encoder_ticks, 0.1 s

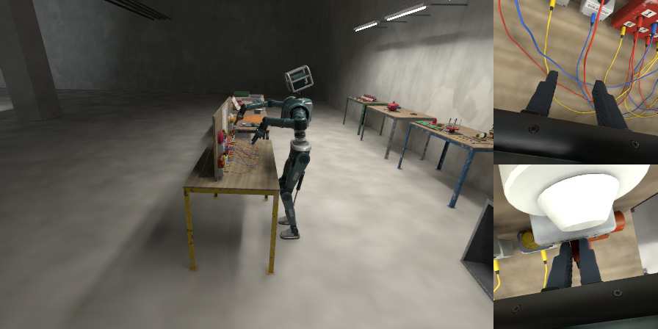R joints 85 58 -91 83 -116 64 -151, 606 -411 235, 48 -18 -86, 0 -98 20, 11. L joints 96 87 -103 134 -111 57 -124, 404 295 254, 49 -18 -85, 0 -98 20, 45. Torso joints 486. Base. Camera 393 2216 835, 3 -93 -38, -100 -4 2
3010,2710,1016,2993,728,2776,329,11,3139,3038,875,3573,780,2698,635,45,486,0,0,2048

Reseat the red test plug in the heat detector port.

3011,2714,1015,3003,727,2783,332,0,3140,3039,875,3574,780,2699,634,45,486,0,0,2048
